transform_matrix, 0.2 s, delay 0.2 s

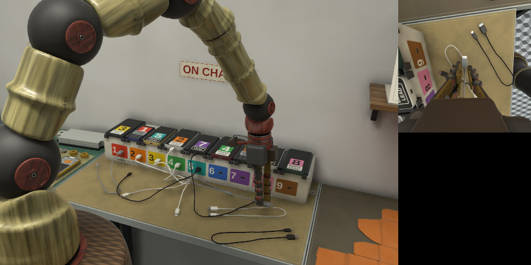R 525 -386 64, -3 -12 -99, -97 23 0, 15. Base. Camera -448 -409 682, 89 20 -40, 23 -97 3
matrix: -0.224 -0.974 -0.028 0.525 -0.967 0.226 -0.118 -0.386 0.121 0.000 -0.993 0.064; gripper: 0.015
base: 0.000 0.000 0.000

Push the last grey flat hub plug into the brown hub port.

matrix: -0.263 -0.964 -0.033 0.499 -0.957 0.265 -0.119 -0.457 0.124 0.000 -0.992 0.073; gripper: 0.000
